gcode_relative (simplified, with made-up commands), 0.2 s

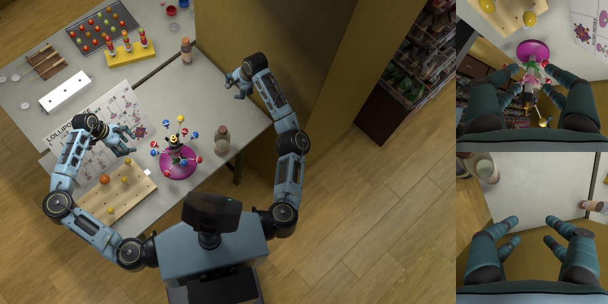R 641 -236 272, 17 22 -96, 90 36 24, 40, tips 18 -28 131, 19 28 131, -19 27 131, -19 -28 131. L 526 205 215, -13 -52 -84, 99 -9 -10, 37, tips 19 26 131, 19 -27 131, -19 -27 131, -19 26 131. Base. Camera -233 55 1897, 36 -11 -93, -24 -97 3

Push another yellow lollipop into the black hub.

T1 G91 G1 X0.0 Y0.3 Z0.0 A0.0 B0.0 C0.0 S40.3
T2 G91 G1 X-5.5 Y11.1 Z-34.9 A-2.7 B-1.8 C-4.4 S37.6
